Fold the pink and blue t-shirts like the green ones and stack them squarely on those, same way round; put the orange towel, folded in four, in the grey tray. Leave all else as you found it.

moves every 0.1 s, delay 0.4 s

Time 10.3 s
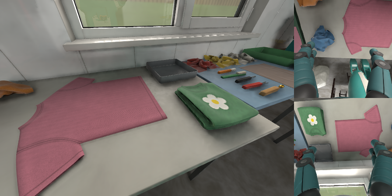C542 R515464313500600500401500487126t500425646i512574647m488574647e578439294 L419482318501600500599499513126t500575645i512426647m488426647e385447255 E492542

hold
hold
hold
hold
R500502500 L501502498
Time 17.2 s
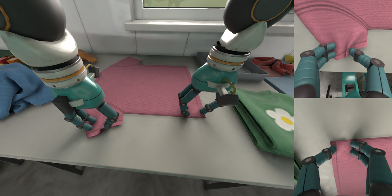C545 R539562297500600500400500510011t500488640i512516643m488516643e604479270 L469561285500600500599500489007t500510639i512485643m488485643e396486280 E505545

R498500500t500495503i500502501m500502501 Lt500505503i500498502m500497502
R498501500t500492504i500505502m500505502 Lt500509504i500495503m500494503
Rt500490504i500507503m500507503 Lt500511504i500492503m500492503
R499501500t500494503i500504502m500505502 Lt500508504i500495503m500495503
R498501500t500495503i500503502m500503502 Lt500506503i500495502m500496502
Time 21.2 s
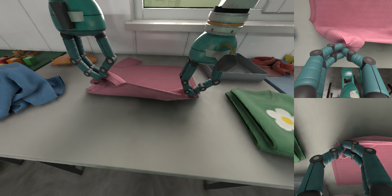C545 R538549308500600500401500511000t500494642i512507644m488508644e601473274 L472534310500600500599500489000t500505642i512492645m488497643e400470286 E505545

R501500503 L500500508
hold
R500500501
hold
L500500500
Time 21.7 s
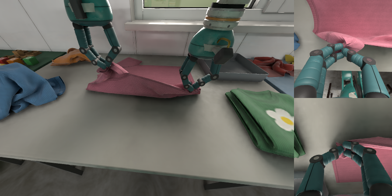C545 R538548311500600499401500511000t500494642i512507644m488508644e600471274 L472533318500600500599500489000t500505642i512492645m488497643e403469288 E505545

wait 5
R500500501 L500500503
R500500502 L501500506
R501500504 L501501511
R502501506 L501502516
R502501508 L501503521
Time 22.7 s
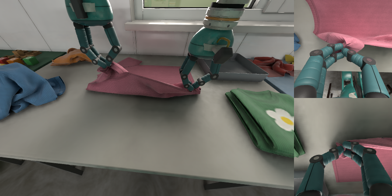C545 R538548311500600500401500511000t500494642i512507644m488508644e600471274 L472533318500600500599500489000t500505642i512492645m488497643e404469288 E505545

R501502509 L502504524
R502503510 L502507525
R502504509 L502509523
R501504508 L501510522
R501504508 L502511522
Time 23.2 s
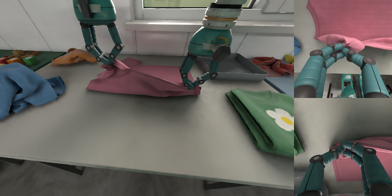C545 R539549314500600500401500511000t500494642i512507644m488508644e599472275 L473534326500600500599500489000t500505642i512492645m488497643e408470290 E505545

R502506508 L502514521
R502507508 L501516519
R501507506 L501518517
R501507505501500500500 L501520515
R502508505 L501521513
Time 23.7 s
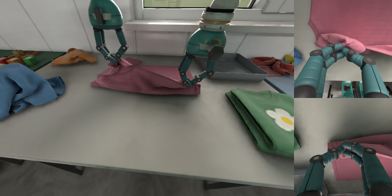C545 R540551320500600499401500511000t500494642i512507644m488508644e597474276 L474540340500600500599500489000t500505642i512492645m488497643e416473293 E505545

R501509504 L500522510
R500508503 L500521507
R500507502 L500518504
R500505501 L500513502
R500503500 L500508501
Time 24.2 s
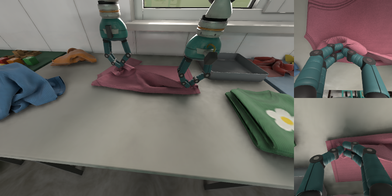C545 R541555322500600500401500511000t500494642i512507644m488508644e595476276 L475551347500600500599500489000t500505642i512492645m488497643e424479294 E505545

L500504500
R500501500
hold
hold
R500498500 L500497500
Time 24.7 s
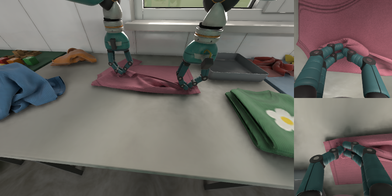C545 R541558323500600500401500511000t500494642i512507644m488508644e595478276 L475557349500600500599500489000t500505642i512492645m488497643e426482294 E505545

R500496499 L500492500
R500493499 L500485498
R500490498 L500479495
R500488496 L499475490
R499488493 L498474485
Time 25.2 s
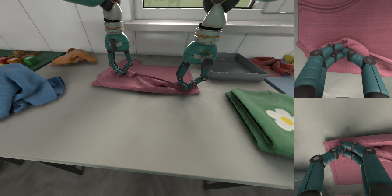C545 R541557323500600500401500511000t500494642i512507644m488508644e595477276 L475556348500600500599500490000t500505642i512492645m488497643e426482294 E505545

R499489492 L498476480
R499489491 L499478477
R498491490 L498481475
R498492489 L498484473
R498494488499500500500e504493499 L498487471
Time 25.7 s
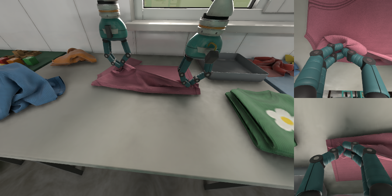C545 R540551320500600500401500511000t500494642i512507644m488508644e597474276 L474543342500600501599500489000t500505642i512492645m488497643e417475293 E505545

R498495488 L498490470
R498496488 L497492470
R498497487 L497495469
R498499487 L497498468
R498501487 L497500469
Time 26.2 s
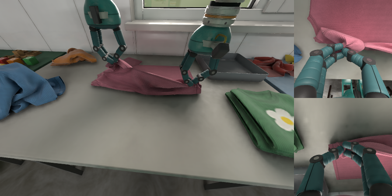C545 R539547315500600500401500511000t500494642i512507644m488508644e600471275 L473535329500600501599500489000t500505642i512492645m488498643e407471290 E505545

R499501487 L498502469
R498502487 L497505469
R498504487 L497508469
R498505488 L497510470
R498506488 L498513471e495504496
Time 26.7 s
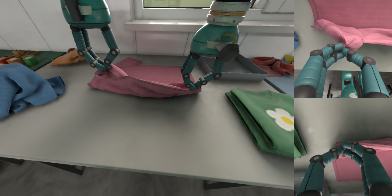C545 R538547308500600500401500511000t500494642i512507644m488508644e602471273 L471534312500600501599500489000t500505642i512492645m488498643e400470286 E505545

R498507489 L498516473
R499509490 L498519475499500500500
R498510491 L498521477
R498511492 L498524481
R499513493 L499527484
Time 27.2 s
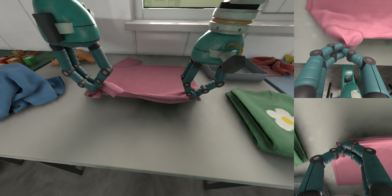C545 R537549301500600500401500511000t500494642i512507644m488508644e603472272 L470540294500600500599500490000t500505642i512492645m488498643e396472284 E505545

R499514493 L499528487
R499514492 L499526488
R499512487 L498520485
R498509482 L498512482
R498506485 L499506485
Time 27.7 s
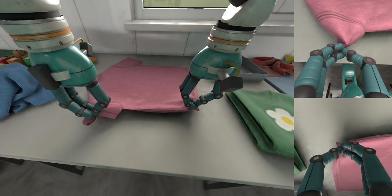C545 R536555297500600500401500511000t500494642i512507644m488508644e603476272 L469552285500600500599500490000t500505642i512492645m488498643e395481281 E505545

R499505490 L499504490
L500502496
L500501499
R500500500
hold
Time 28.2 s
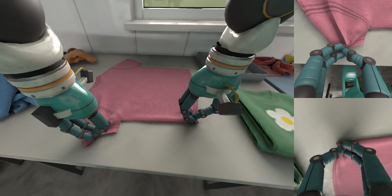C545 R535561289500600500401500511000t500494642i512507644m488508644e604480271 L468560277500600500599500490000t500505642i512492645m488498643e394487279 E505545

hold
R501501500t500511494i500491496m500491496 L500501500t500490494i500511495m500505497
R503502500t500499500i500501500m500501500 L500502500t500501500i500501499m500495501
R503502500t500487503i500512502m500511502 Lt500515503i500489502m500484503
R503501500t500489503i500510502m500509502 Lt500512504i500492502m500487504
R503501500t500482503i500515502m500514502e502496500 Lt500518503i500484502m500481503
R503501500t500488502i500506501m500509501 Lt500508501i500489501m500487502
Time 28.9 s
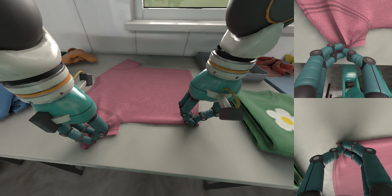C545 R536561289500600500401500511000t500494642i512507644m488508644e604480270 L468561276500600500599500490000t500505642i512492645m488497643e395487279 E505545

R503501500t500484501i500508500m500514501 Lt500513501i500484501m500482501
R504502499t500488501i500504500 Lt500509501
R504502499t500486500i500506500m500512500 Lt500512500i500486500m500484500
R504502499t500488500i500506500m500511500 Lt500505499i500488500m500487500
R503502499t500489500i500506500m500511500 Li500489500m500489500
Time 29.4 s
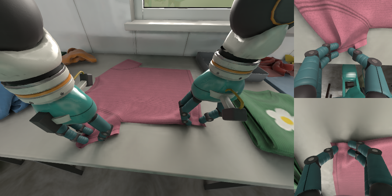C545 R537561289500600500401500511030t500475645i512522647m488523647e605479270 L468561276500600500599500489029t500523645i512477646m488478646e395487279 E505545

R503501500 Lt500498500i500495500m500494500
R502501500t500501500i500497500m500499500 Lt500492499i500507500m500506500
Rt500511499i500491498m500491499 Lt500484496i500516498m500515498
Rt500520496i500485496m500484497 Lt500478492i500522496m500522496
Rt500523494i500483495m500482496 Lt500484495m500517497
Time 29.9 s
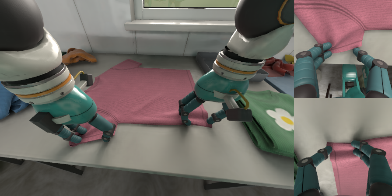C545 R539561289500600500401500510053t500462645i512529647m488535646e606478269 L468560276500600500599500489053t500532645i512463646m488462646e395487279 E505545

Rt500514497i500489498m500488498 Lt500494500i500508500m500508500
Rt500503501i500495501m500495501 Lt500502503
Rt500497503i500499502 Lt500504503i500499502m500499502
Ri500500502m500500502 Lt500503503
R500499500500499500500t500497502i500501502m500501501 L500499500500499500500t500504503i500498502m500498502
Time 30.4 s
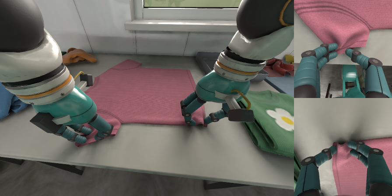C545 R539561289500600500401500511016t500484641i512513643m488519643e607478269 L468561276500600500599500490010t500511639i512483643m488483643e395487279 E505545

R500496500500497500500m500501501 L500497500500497500500
R500492500500495500500t500498501 L500493500500495500500
R500486500500491500500t500498501 L499486500500492500500
R501484500500488500500i500501501m500501501 L499484499500488500500m500499500
R501489500500487500500t500495501i500507501m500505501 L499490499500485500500t500505500i500496500m500496500
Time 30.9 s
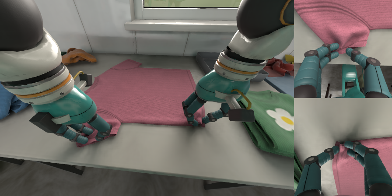C545 R539560289500600500400500508016t500481644i512512646m488517645e607478269 L468560276500600500600500493018t500516645i512482646m488481646e394487279 E505545

R501495499500487500500t500495501i500510501m500506501 L499496499500483500500t500508500i500495500m500495500e499499500
R501498500500487500500t500490500i500515500m500510500 L499498499500483500500t500513501i500490501m500491501
R501498501500488500500t500496500i500508500m500505500 L500498500500483500500t500507500i500494500m500495500
R501498501500488500500t500495500i500507500m500505500 L500499499500483500500t500506500i500494500m500495500
R501499500500488500500t500498500i500503500 L500499499500484500500t500502500i500498500m500498500
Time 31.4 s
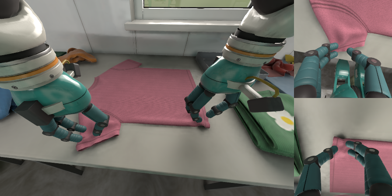C545 R539554289500600500401500485028t500476645i512520647m488522647e608473269 L467554276500600500598500518028t500522645i512478646m488477646e393485279 E505545

R501500499500487500500 L500499499500484500500
R501499499500487500500 L500499499500483500500
R501499500500487500500 L499499499500483500500
R501499500500488500500t500501500i500499500m500499500 L499499499500483501500t500499500i500501500m500501500
R501499500500488500500 L499499499500483501500t500495499i500504499m500504499
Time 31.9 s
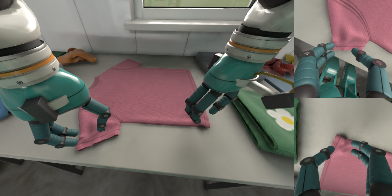C545 R540553289500600500406500465041t500470645i512528647m488528647e608472269 L467553276500600500589500545041t500530645i512472647m488472647e393487278 E505545

R501499500501487500500i500498500 L500499499500484500500t500499500i500501500m500501500
R501499501501487500500t500504499i500496499m500496499 L499499499500484500500
R501499500500488500500t500501500i500499500m500499500 L499499499500483500500t500501500
R501499500500488500500 L500499499500483500500
R501499500500487500500t500500501e500494500 L500499499500484500500t500499500i500501500m500501500e499501499
